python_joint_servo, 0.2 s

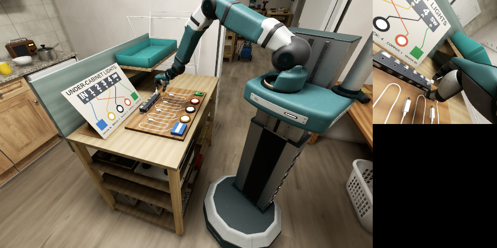R joints 77 61 90 -22 -7, 221 -663 121, -2 -27 -96, 31 -92 25, 21, tips 15 22 125, 15 72 125, 7 44 74. Torso joints 822. Base. Camera 696 269 644, -46 -63 -62, -80 60 -2
arm.servo_j([1.349, 1.067, 1.565, -0.390, -0.127])
arm.gripper.move(0.021)
arm.move_thumb(0.015, 0.022, 0.125)
arm.move_index(0.015, 0.072, 0.125)
arm.move_middle(0.007, 0.044, 0.074)
torso.move(0.822)
base.move(0.000, 0.000, 0.000)

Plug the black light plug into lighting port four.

arm.servo_j([1.358, 1.064, 1.618, -0.472, 0.026])
arm.move_thumb(0.016, 0.022, 0.125)
